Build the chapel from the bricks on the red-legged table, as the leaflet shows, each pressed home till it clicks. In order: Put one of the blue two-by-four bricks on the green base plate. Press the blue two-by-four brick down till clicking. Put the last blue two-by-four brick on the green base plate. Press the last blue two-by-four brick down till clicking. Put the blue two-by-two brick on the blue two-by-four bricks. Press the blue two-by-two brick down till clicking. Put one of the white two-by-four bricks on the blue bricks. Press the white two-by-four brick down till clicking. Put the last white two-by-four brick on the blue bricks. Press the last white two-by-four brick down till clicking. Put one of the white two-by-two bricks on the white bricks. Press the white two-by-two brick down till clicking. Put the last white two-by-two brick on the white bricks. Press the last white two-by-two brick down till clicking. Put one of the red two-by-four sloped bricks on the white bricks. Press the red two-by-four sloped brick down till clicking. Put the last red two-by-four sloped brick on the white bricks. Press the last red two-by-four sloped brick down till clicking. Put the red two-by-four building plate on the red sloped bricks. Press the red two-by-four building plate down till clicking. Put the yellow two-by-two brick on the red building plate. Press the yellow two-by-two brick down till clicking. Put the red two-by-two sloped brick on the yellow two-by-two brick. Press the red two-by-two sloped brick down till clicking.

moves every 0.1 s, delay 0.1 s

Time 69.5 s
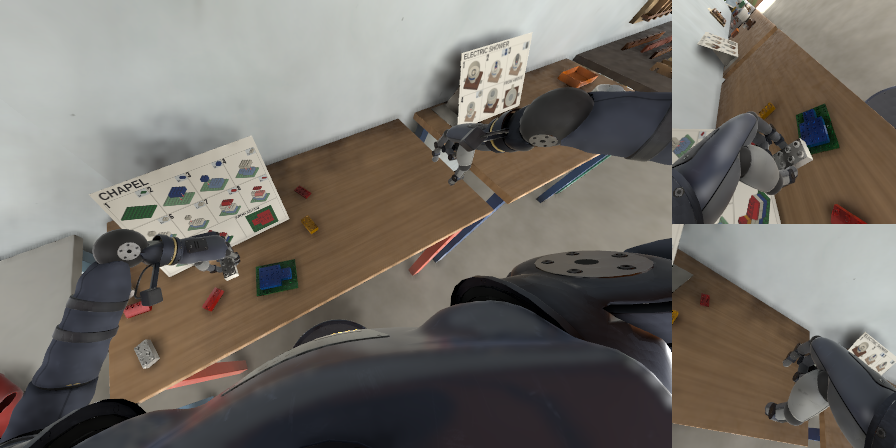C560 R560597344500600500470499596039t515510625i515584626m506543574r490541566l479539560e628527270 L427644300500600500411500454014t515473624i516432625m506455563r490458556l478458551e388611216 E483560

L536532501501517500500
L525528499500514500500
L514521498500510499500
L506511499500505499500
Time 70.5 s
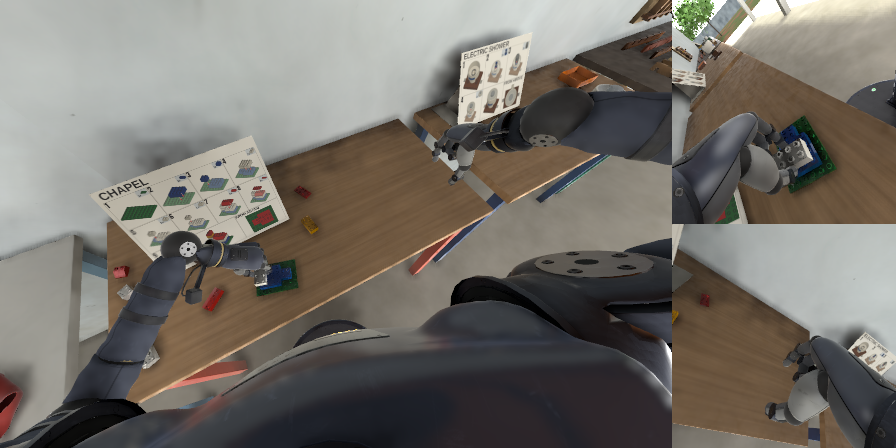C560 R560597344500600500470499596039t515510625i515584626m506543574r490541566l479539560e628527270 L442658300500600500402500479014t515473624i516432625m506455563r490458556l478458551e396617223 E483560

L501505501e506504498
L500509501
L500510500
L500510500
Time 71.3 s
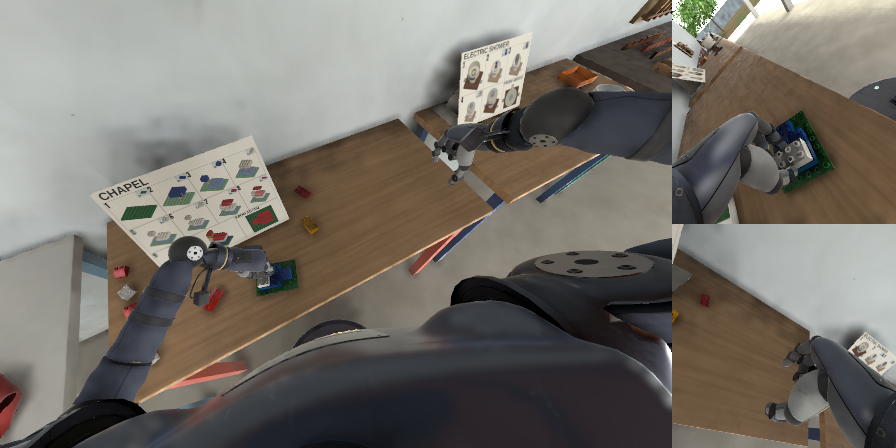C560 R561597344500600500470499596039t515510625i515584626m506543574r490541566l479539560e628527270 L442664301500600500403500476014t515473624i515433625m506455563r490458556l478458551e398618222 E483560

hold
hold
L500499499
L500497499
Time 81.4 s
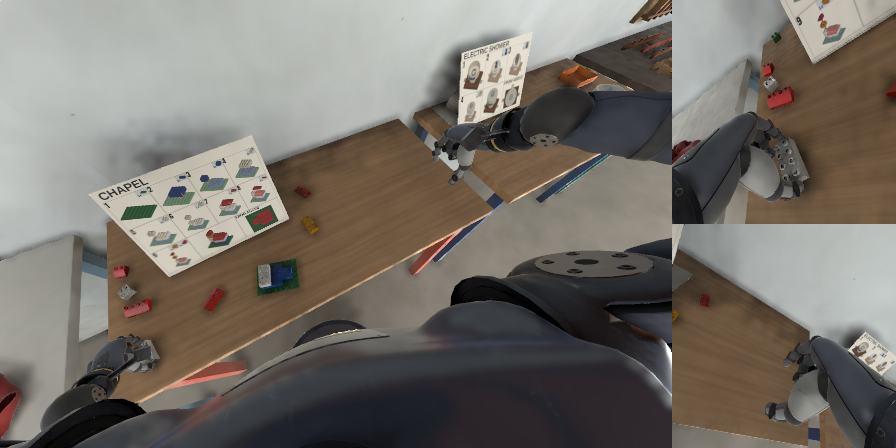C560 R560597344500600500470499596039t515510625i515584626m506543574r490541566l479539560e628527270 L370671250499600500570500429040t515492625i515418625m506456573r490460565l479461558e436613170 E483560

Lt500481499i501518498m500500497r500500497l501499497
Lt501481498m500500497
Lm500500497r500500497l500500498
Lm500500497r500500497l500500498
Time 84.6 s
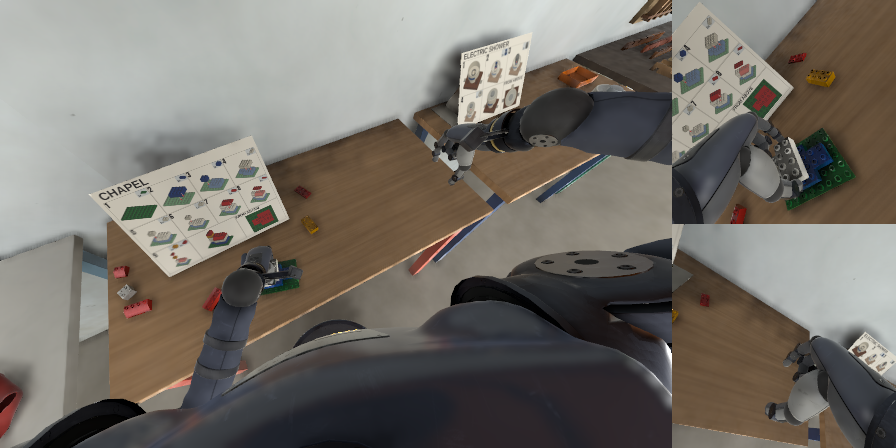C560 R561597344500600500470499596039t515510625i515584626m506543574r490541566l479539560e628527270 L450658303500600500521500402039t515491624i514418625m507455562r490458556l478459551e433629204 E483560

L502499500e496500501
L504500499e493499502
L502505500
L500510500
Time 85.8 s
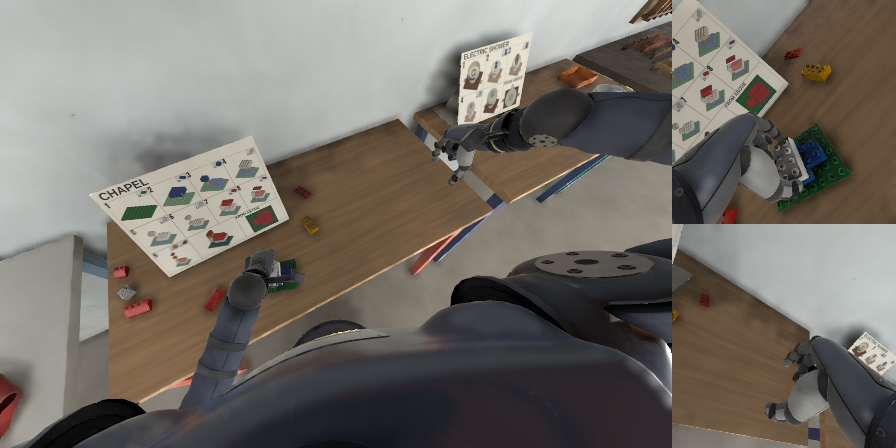C560 R560597344499600500470499596039t515510625i515584626m506543574r490541566l479539560e628527270 L451664303500600500520500402039t515491624i514418625m507455562r490458556l478459551e430628203 E483560

hold
L500501500t501486499i502514498r500499500
L500500500t500495500i501505500
Lt500501500i500499500r500501500
Lt500502500i500498500r500501500
Lt500503500i500497500
Lt500504500i500496500
Li500495500m500501505r500500503l500500503
L500499500t500501500m500501506r500501504l500501503
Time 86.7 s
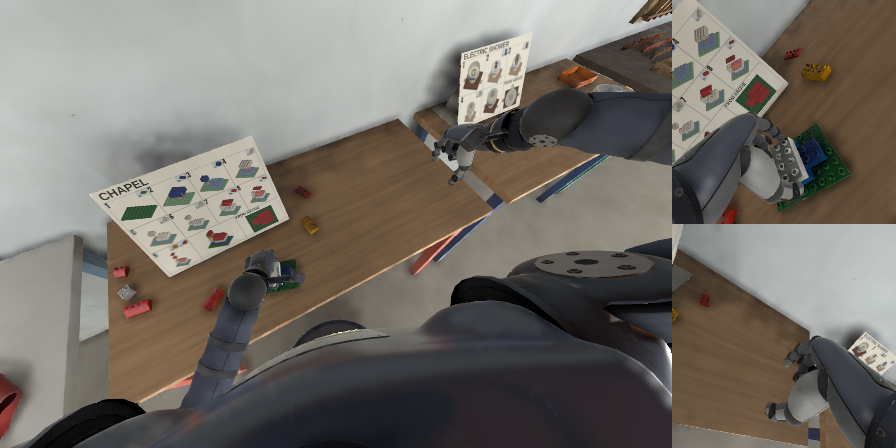C560 R560597344499600500470499596039t515510625i515584626m506543574r490541566l479539560e628527270 L451664303500600500520500402045t515495624i515414625m507455562r490458556l478459551e430628203 E483560

Lm500499507r500501507l501502506
L500498500m500500506
L500492500m500500505r500501504l500500503
L500485500t500495500i500505500m500501504r500500503l500500503
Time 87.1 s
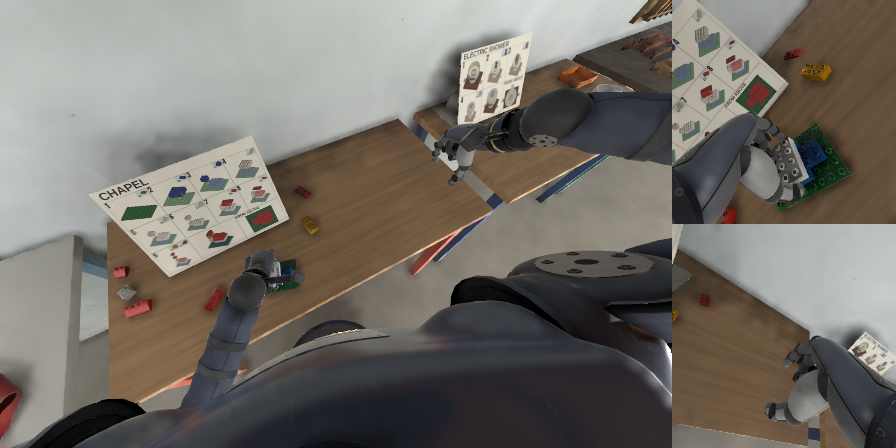C560 R560597344500600500470499596039t515510625i515584626m506543574r490541566l479539560e628527270 L451663303500600500520500402048t515496624i515411625m507456571r490459563l479461557e430628203 E483560

L499487499t500488500i500512500
L499493498t500488500i500512500
Lt500489500i500512500
Lt500491500i500512500
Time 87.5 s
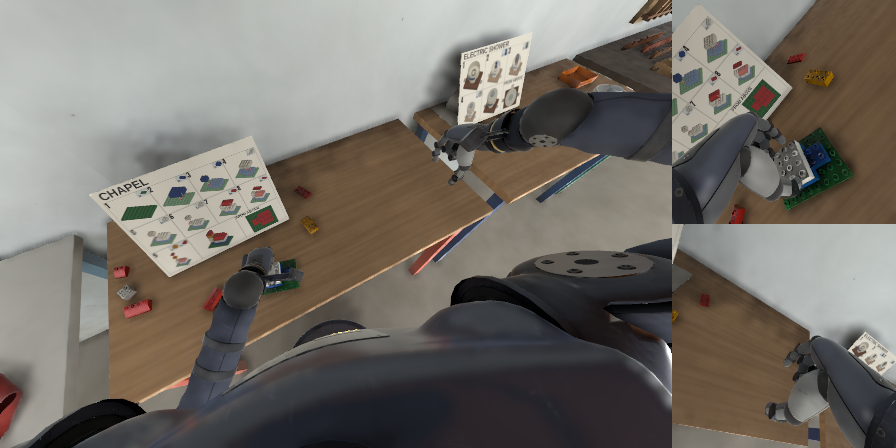C560 R560597344500600500470499596039t515510625i515584626m506543574r490541566l479539560e628527270 L451659303500600500520500402033t515487624i515421625m507456574r490460566l479461560e430628204 E483560

Lt500491500i500512500
Lt500491500i500505500
Lt500491500i500505500
Lt501497499i501506499l500500499
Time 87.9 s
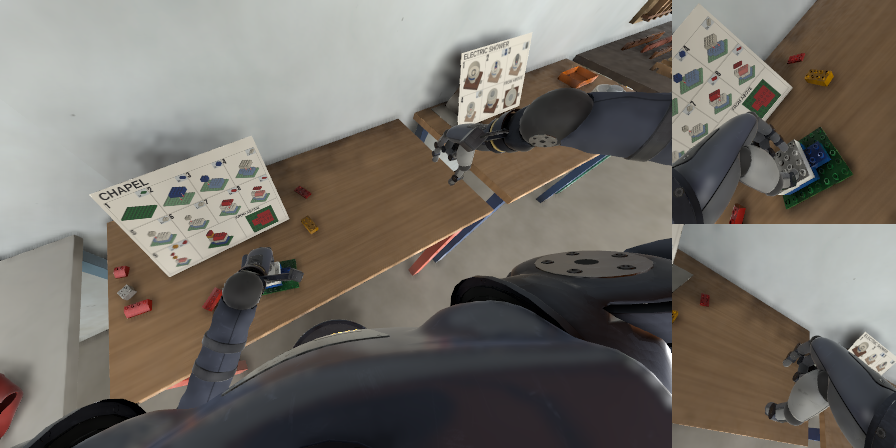C560 R560597344500600500470499596039t515510625i515584626m506543574r490541566l479539560e628527270 L451659303500600500520500402015t515476624i515434625m507456574r490459566l479461560e430628204 E483560

Lt500499500i500503500l501500500
Lt500497499i500503499
Lt501490498i501508498m500500498r500500498l500500498
L499501500t500499500i500501500m499500500r500501500l499500500
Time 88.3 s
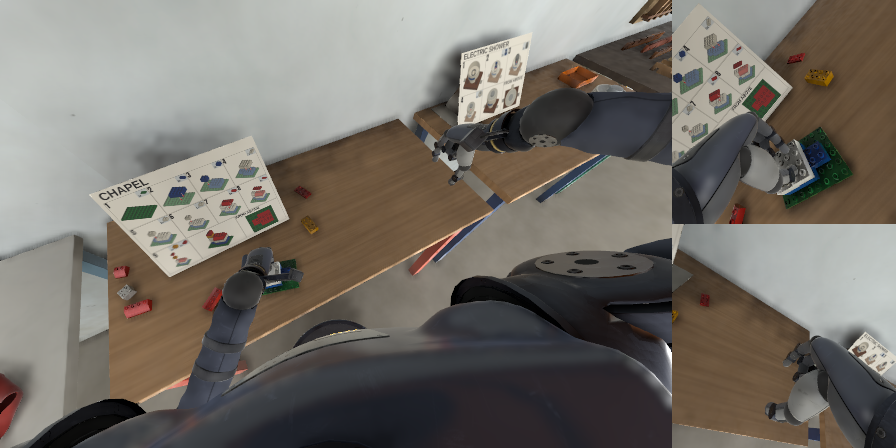C560 R560597344500600500470499596039t515510625i515584626m506543574r490541566l479539560e628527270 L451659303500600500520500402008t515470624i515438625m507456574r490459566l479461559e430628204 E483560

L499504500t501496499i501505499m500500499r500500499l500500499
L500508500t499504501i499494501m500500501r500500501l500500501
L500509500
L500509500i499495501
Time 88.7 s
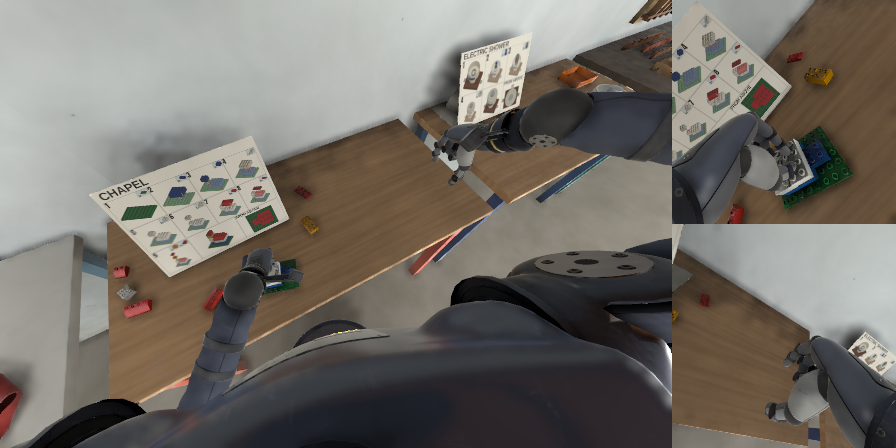C560 R560597344500600500470499596039t515510625i515584626m506543574r490541566l479539560e628527270 L451661303500600500520500402003t515467623i516441624m506456574r490460565l479461559e430628203 E483560

L500512499t500502501i499496501
L499516499
L498518499t500497500i500501500m500500499r500500499l501500499
L498519499t501495499i500504499m500500497r500500497l501500497
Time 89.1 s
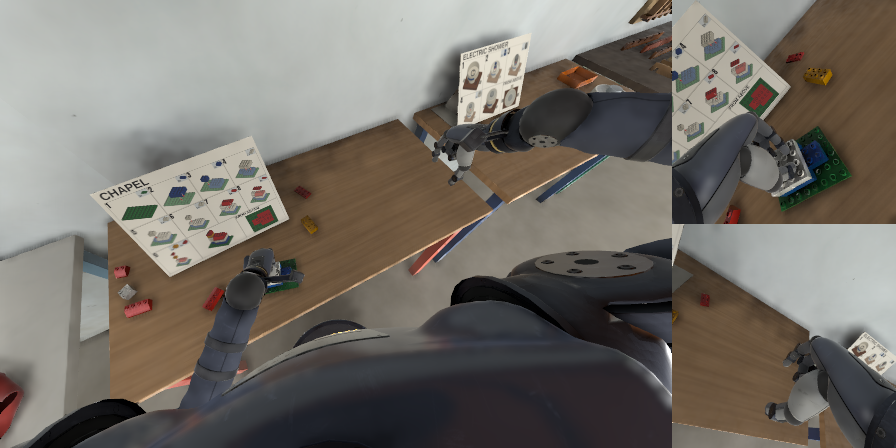C560 R560597344499600501470499596039t515510625i515584626m506543574r490541566l479539560e627528271 L450662304500600502520501402004t514468623i516439624m506456574r490460566l478461559e430628204 E483560

L499519499
Lm500500497r500500497
Lm500500497r500500497l500500498
L499519499m500500497
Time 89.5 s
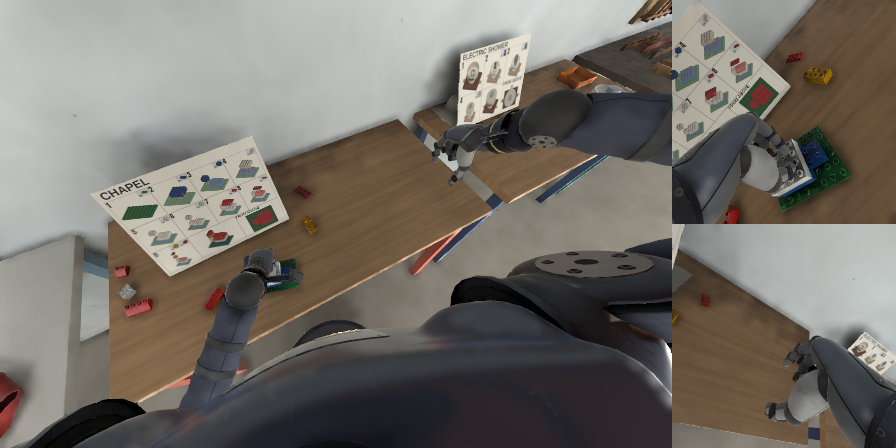C560 R560597344499600501470499596039t515510625i515584626m506543574r490541566l479539560e627528271 L450662304500600502520502402004t514468623i516440624m507456570r490460562l479461556e430628204 E483560

L499518499t501495500
L499509499t501498500i500501500m500501500r500500501
L499499499t501501501i500497501m500501503r500500503l500500502
L499487499t501505501i500495501m500500505r500500504l500501503
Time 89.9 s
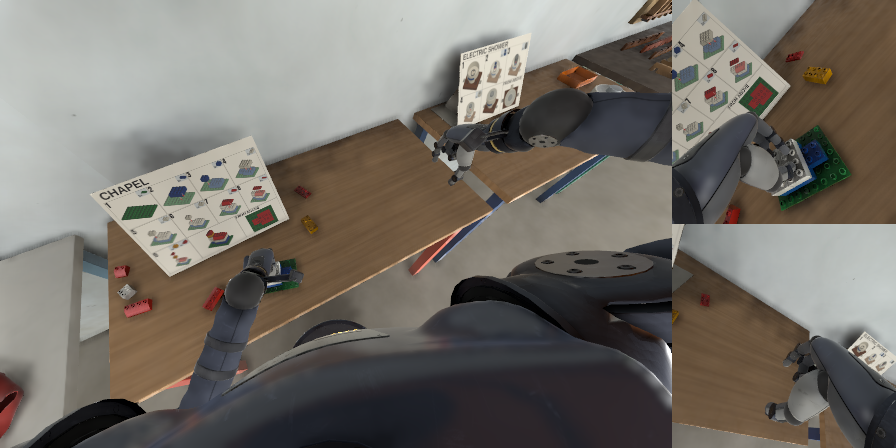C560 R560597344499600501470499596039t515510625i515584626m506543574r490541566l479539560e628527270 L451662303500600500520500402003t514467623i516440624m507457569r491460561l479461555e430628204 E483560

L497477500i499494501m499500505
L483480502501502500500m500500502r500500502l500500502
L467489503500503500500t500505500i499496500m500500501r500500502
L455495501500500500500t500512500i500488500l500500501
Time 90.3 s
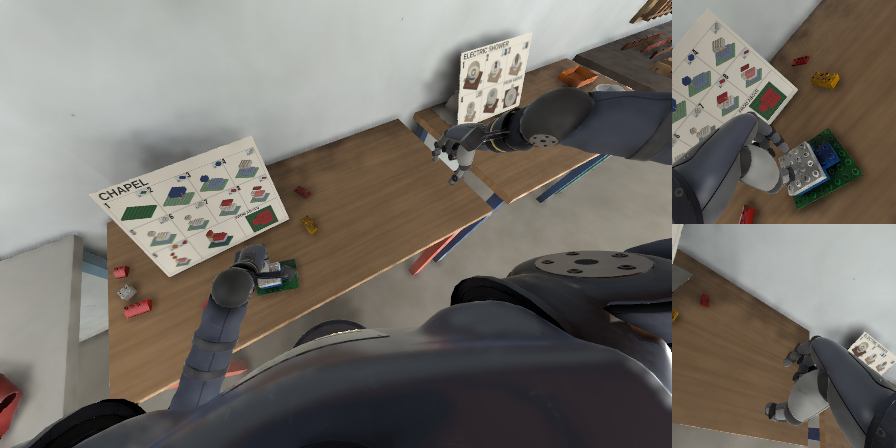C560 R560597344499600501470499595039t515510625i515584626m506543574r490541566l479539560e627527270 L443654304500600500518500402012t515472624i515434625m507457574r491460565l479461559e424628205 E483560

L450496498500495500500t500513500i500488500l500500501e471491493
L450496494500491500500e477491490
L452496491500488500500t500504500e484491487
Re501504500 L453497488500487501500e487491486
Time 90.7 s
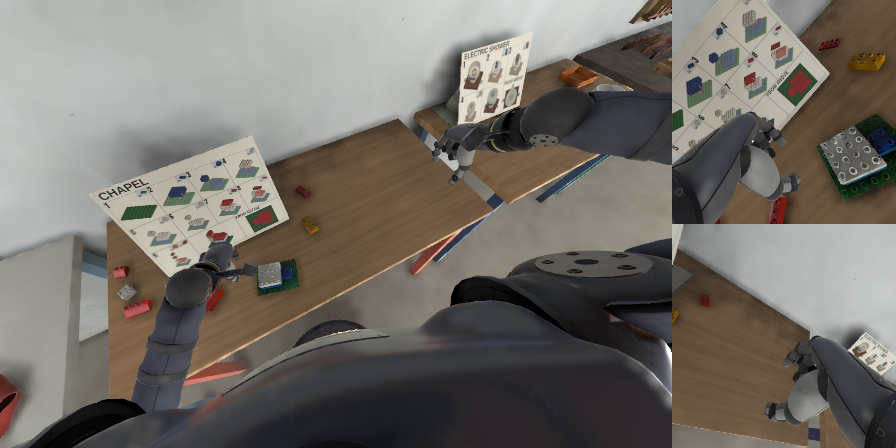C560 R561597344500600500470499596039t515510625i515584626m506543574r490541566l479539560e628527270 L424653302500600500527500404030t515484624i515422625m507457574r491460566l478461559e417625202 E483560

L452499487500488501500e488491485
L451499487500488500500
L452500486500488500500
L452501484500489500500
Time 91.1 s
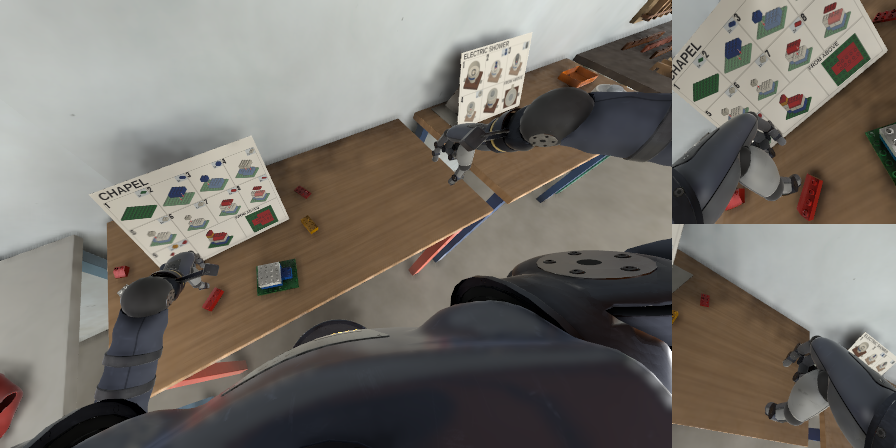C560 R560597344499600500470499595039t515510625i515584626m506543574r490541566l479539560e628528270 L403652296500600501545500411030t515485624i515422625m507457574r491460566l478461559e411621196 E483560

L452501484500489501500
L453501487500488501500
L452502489500488500500
L451503493500489500500
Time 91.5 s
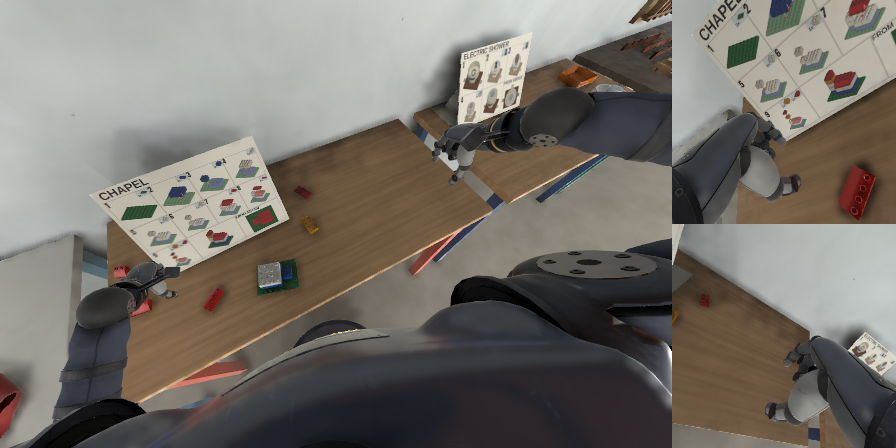C560 R560597344499600500470499596039t515510625i515584626m506543574r490541566l479539560e628528270 L379652290500600501562500421030t515485624i515422625m507457574r491460566l478461559e406616191 E483560

L450505496500489501500
L450506499500489501500
L451507502500489500500
L452509503500488500500
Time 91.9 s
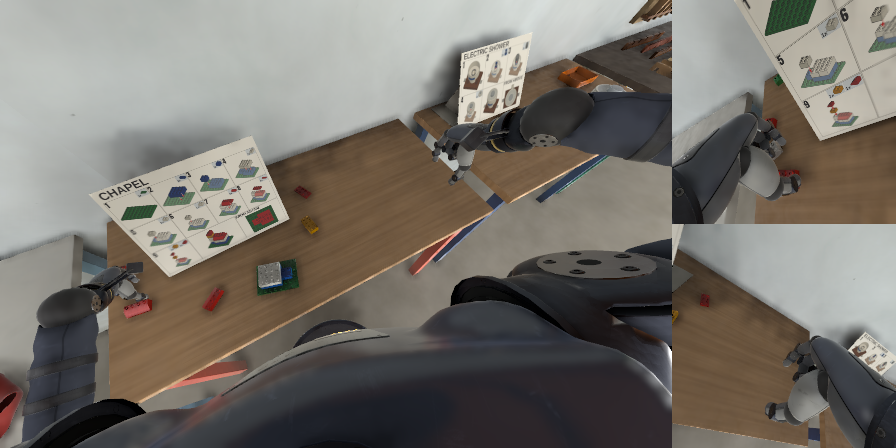C560 R561597344499600500470499596039t515510625i515584626m506543574r490541566l479539560e628528270 L360655289500600501572500431030t515485624i515422625m507457574r491460566l478461559e403616194 E483560

L454512502500488501500
L464512500500491501500
L476510498500494501500
L489505499500497501500
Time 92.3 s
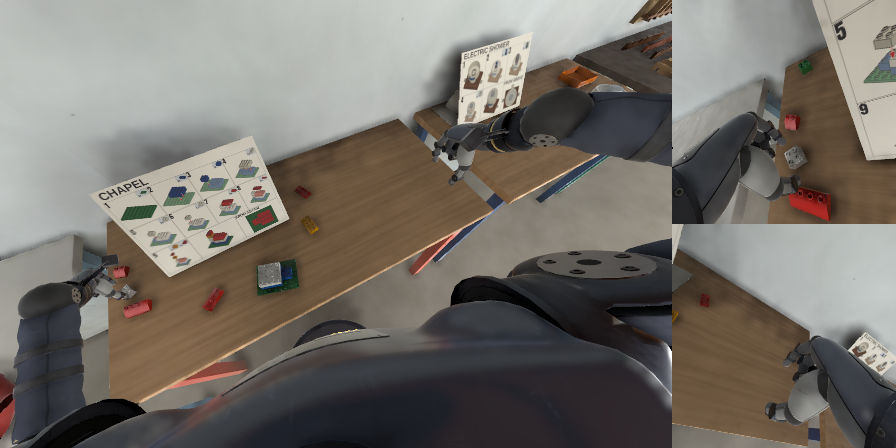C560 R561597344500600500470499596039t515510625i515584626m506543574r490541566l479539560e628528270 L342660289500600500582500443030t515485624i515422625m507457574r491460566l478461559e399616202 E483560

L498502499
L501500500
hold
L499501501
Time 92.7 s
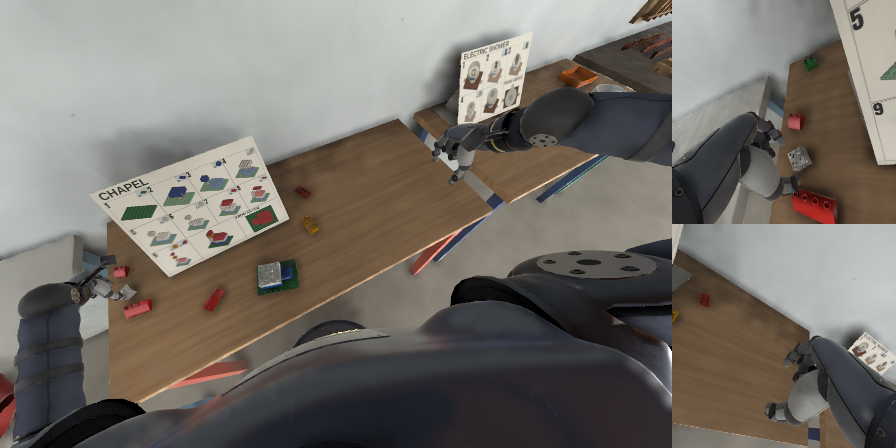C560 R560597344500600500470499596039t515510625i515584626m506543574r490541566l479539560e628528270 L340660289500600500583501444030t515485624i515422625m507457574r491460566l478461559e398616203 E483560

L495507502
L492513504
L494517503
L498517501
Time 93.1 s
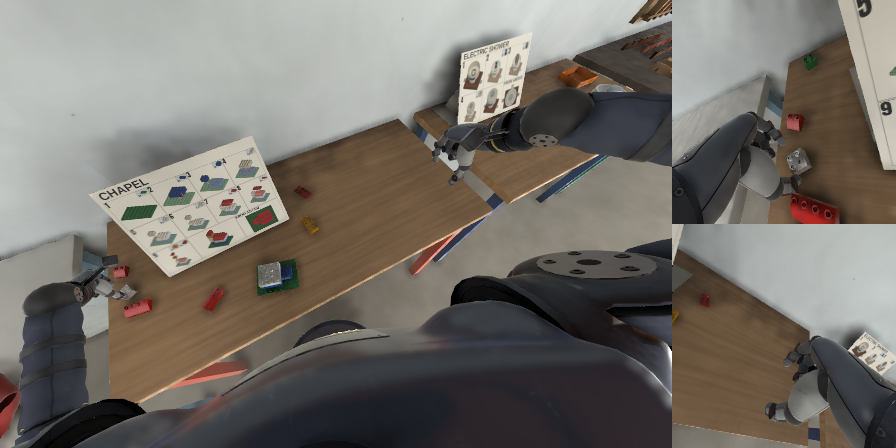C560 R560597344500600500470499596039t515510625i515584626m506543574r490541566l479539560e628528270 L338664290500600500583500444030t515485624i515422625m507457574r491460566l478461559e398616205 E483560

L500515500
L501513500500500500500
L501509500
L500505500
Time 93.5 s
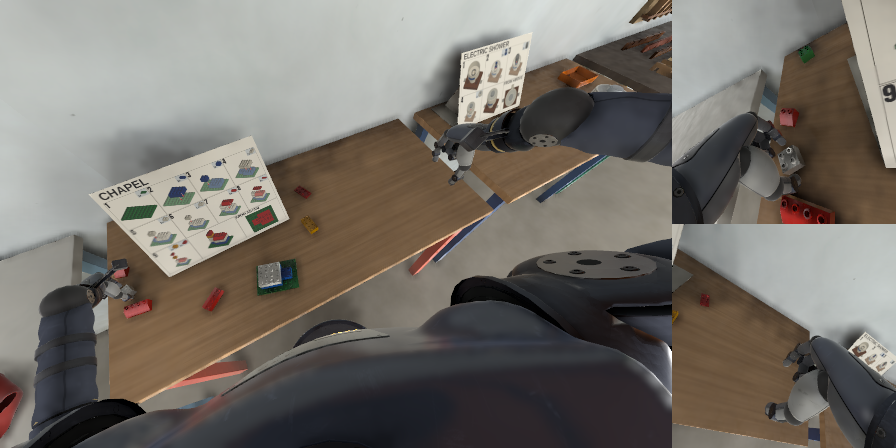C560 R560597344499600500470499596039t515510625i515584626m506543574r490541566l479539560e628528270 L338671290500600500583500444030t515485624i515422625m507457574r491460566l478461559e399618207 E483560

hold
hold
Lt500495500i500504500
Lt500487500i500512500
Li500512500
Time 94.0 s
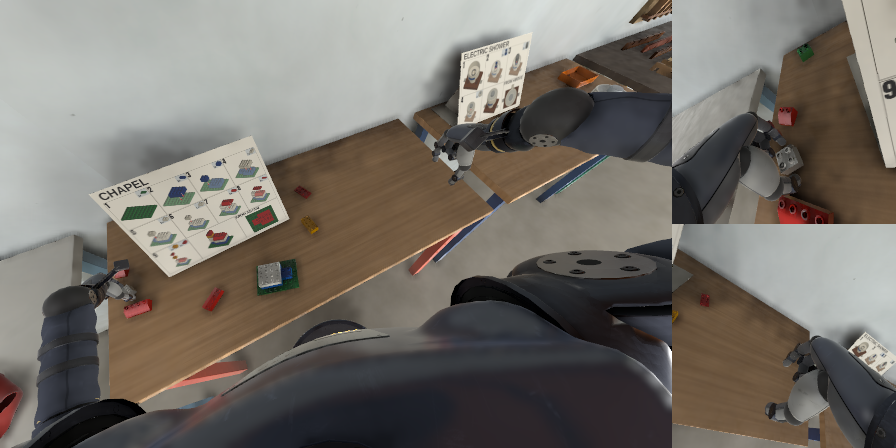C560 R560597344500600500470499596039t515510625i515584626m506543574r490541566l479539560e628528270 L338671290500600500583500444027t515482624i515424625m507457574r491460566l478461559e399618207 E483560

Lt500497500i500503500
Lt501493499i501508498m500500498r499499498l501500499
Lt501486497i502514496m500500497r500500497l501500497
Lt501483496i502516496m500500497r500500497
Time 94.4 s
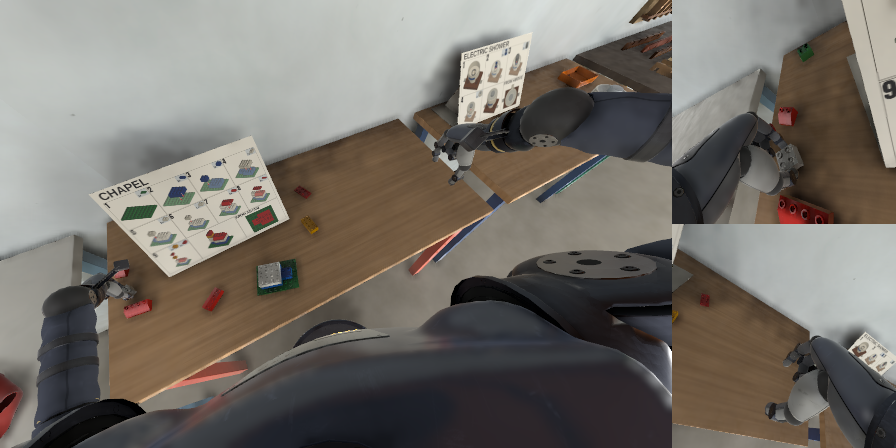C560 R560597344500600500470499596039t515510625i515584626m506543574r490541566l479539560e628528270 L338671290500600500583500444016t515475624i515431625m507457574r490460566l479461559e399618207 E483560

Lt501482495i502516495m500500497r500500497l501500497
Lm500500497r500500497l501499497
Lm500500497r500500497
Lm500500497r500500497l500500498
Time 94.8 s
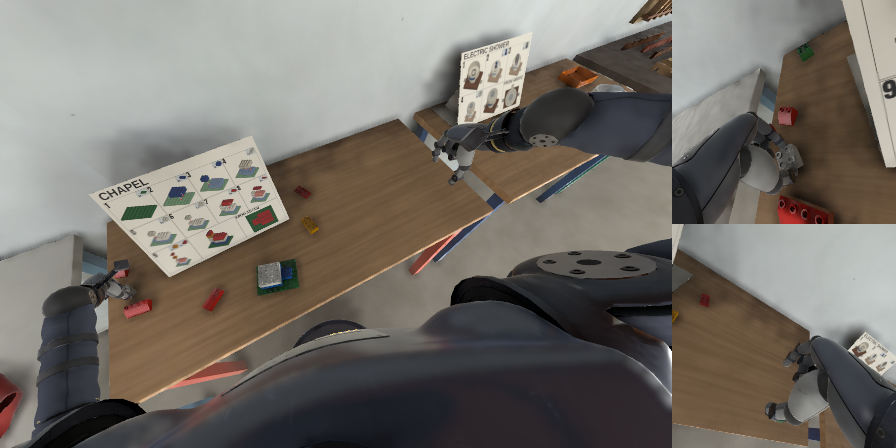C560 R560597344500600500470499596039t515510625i515584626m506543574r490541566l479539560e628528270 L338671290500600500583500444014t515473624i515432625m507457570r490460562l479461555e399618207 E483560

L500499500i503517496m500500497r500500497l500500498
L500494500e496497498
L501487500m500500497r500499498l500499498e494496496
L507475500500501500500
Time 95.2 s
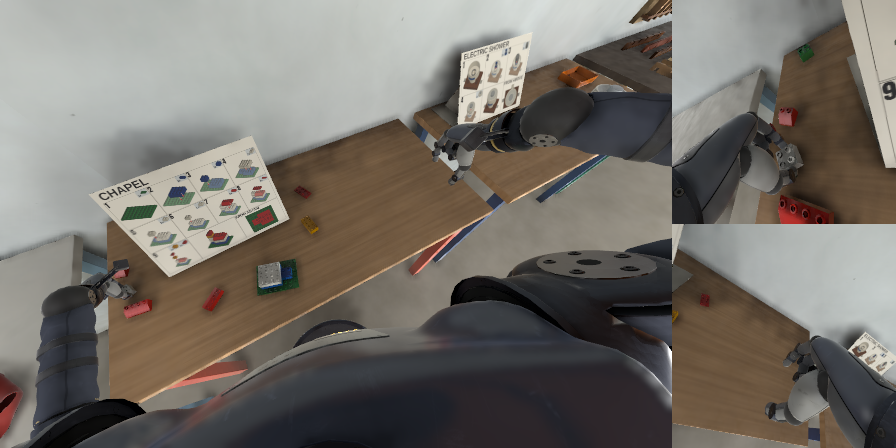C560 R560597344500600500470499596039t515510625i515584626m506543574r490541566l479539560e628528270 L338670290500600500583500444014t515473624i516432625m507456566r491460558l479460553e399617206 E483560

L515464500500503500500
L525460501500504500500t502484496m500499499r499499499l500499499
L534463503500505499500
L541469504500505499500
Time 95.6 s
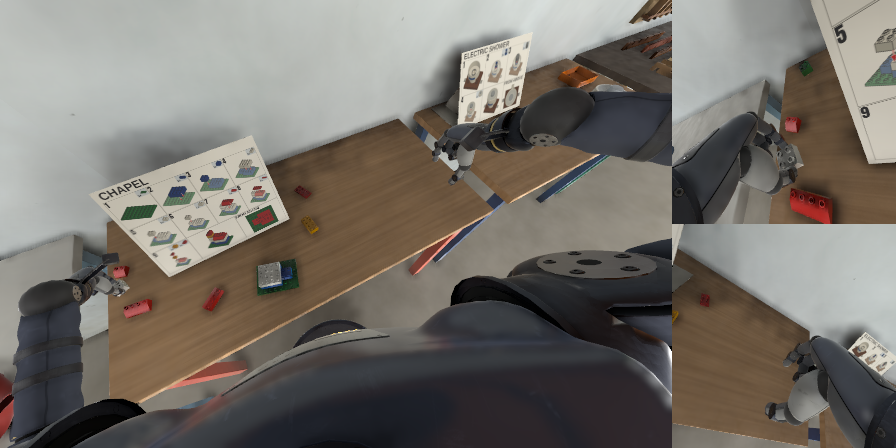C560 R561597344500600500470499596039t515510625i515584626m506543574r490541566l479539560e628528270 L345656290499600500581501441014t515473624i516432626m507456564r490459557l479459551e398615202 E483560

L546475505499505499500m500499499r500498499
L549482506499505499500
L550487507500506500500
L551491510500508500500
